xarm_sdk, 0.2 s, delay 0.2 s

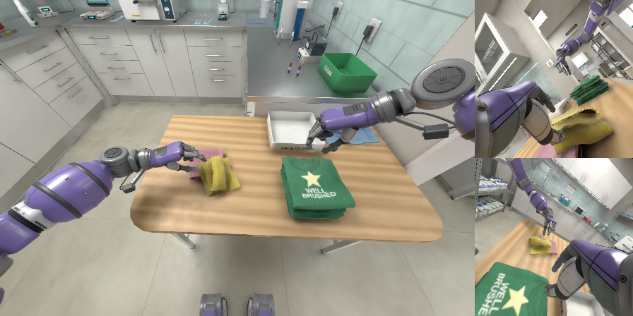R 447 -219 993, 4 13 -99, 26 96 14, 17, tips 15 25 124, 15 69 126, 7 44 74, -10 40 66. L 470 129 885, 18 -68 -71, -18 68 -71, 26, tips 15 -18 124, 15 -74 125, 6 -44 75, -10 -40 66. Base. Head 0 52. Camera 161 0 1309, 62 0 -78, 0 -100 0
right.set_servo_cartesian([446.9, -218.7, 992.6, 172.0, 0.0, 164.7])
right.set_gripper_position(148)
right.move_thumb(14.9, 24.6, 124.5)
right.move_index(15.2, 68.9, 125.5)
right.move_middle(6.5, 43.7, 74.1)
right.move_ring(-10.0, 40.5, 66.1)
left.set_servo_cartesian([470.4, 129.0, 885.4, -135.0, -0.2, -165.3])
left.set_gripper_position(230)
left.move_thumb(14.9, -17.7, 124.3)
left.move_index(15.3, -73.7, 125.4)
left.move_middle(6.3, -43.6, 74.6)
left.move_ring(-9.9, -40.0, 66.5)
base.move(0.0, 0.0, 0.0)
head.move(-0.1, 51.7)

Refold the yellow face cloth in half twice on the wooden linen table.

right.set_servo_cartesian([447.0, -218.7, 992.5, 172.1, 0.0, 164.7])
right.set_gripper_position(150)
right.move_thumb(14.9, 24.3, 124.5)
right.move_index(15.1, 69.0, 125.5)
right.move_middle(6.5, 43.7, 74.2)
right.move_ring(-9.9, 40.4, 66.5)
left.set_servo_cartesian([473.4, 134.4, 873.8, -130.3, -0.1, -165.2])
left.set_gripper_position(147)
left.move_thumb(15.0, -24.0, 124.4)
left.move_index(15.3, -67.4, 125.4)
left.move_middle(6.3, -43.6, 74.8)
left.move_ring(-9.9, -40.0, 66.7)
base.move(0.0, 0.1, 0.0)
